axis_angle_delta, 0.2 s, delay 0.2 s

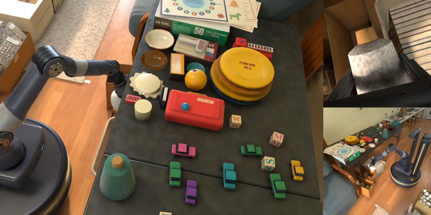R 517 432 410, 50 0 -86, -1 -100 0, 86. Camera 700 -537 1683, -2 60 -80, 98 18 11

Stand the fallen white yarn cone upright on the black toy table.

position: -5.5 -6.0 6.6; rotation: -0.41 -0.73 -0.55 4.9; gripper: 7.7
